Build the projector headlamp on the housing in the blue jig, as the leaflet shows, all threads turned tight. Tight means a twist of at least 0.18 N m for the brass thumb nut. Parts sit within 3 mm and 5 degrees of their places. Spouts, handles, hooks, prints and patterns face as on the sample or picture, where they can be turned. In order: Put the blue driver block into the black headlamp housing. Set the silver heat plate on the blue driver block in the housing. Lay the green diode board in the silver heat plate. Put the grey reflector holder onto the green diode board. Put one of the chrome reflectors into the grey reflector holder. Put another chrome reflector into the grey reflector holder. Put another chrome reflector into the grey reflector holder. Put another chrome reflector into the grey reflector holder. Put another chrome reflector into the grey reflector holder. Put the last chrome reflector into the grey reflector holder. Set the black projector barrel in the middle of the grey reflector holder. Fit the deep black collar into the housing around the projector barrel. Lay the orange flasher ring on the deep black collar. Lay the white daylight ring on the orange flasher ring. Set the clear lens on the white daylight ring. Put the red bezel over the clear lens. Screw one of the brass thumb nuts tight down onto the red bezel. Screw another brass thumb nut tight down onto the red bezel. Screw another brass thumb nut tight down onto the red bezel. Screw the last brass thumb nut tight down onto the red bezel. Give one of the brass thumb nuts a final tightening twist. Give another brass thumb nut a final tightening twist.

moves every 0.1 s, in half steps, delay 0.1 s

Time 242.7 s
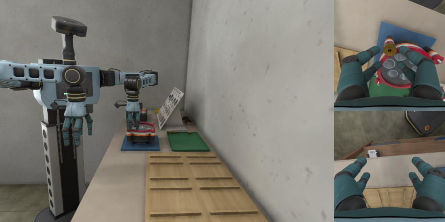C513 R422563410501600499500501600087t519448631i519552631m481552631r481448631e345507402 L459573479500600500457500590035t519525631i519474631m481475631r481525631e476515553

L479500518500342500500e501494513
L476498512500338500500e500492503
L474498508500336500500e500492500
L473498501500336500500
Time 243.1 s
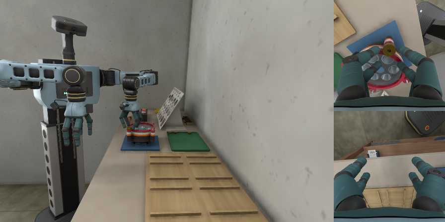C513 R422563410501600499500501600087t519448631i519552631m481552631r481448631e345507402 L456573481500600500404500526035t519525631i519474631m481475631r481525631e476514555

L475498497499338499500
L475498491499338499500
L478498488499338499500
L480500483499336501500
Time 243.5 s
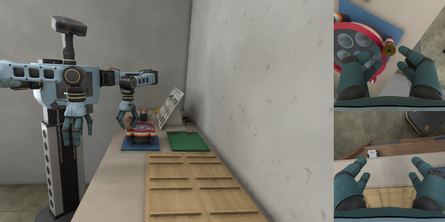C513 R422563410501600499500501600087t519448631i519552631m481552631r481448631e345507402 L452573481500600500419500442035t519525631i519474631m481475631r481525631e476513554

L486500480499336501500e498496475
L492500477499336501500e496490473
L498498477500338500500
L503498477500338500500
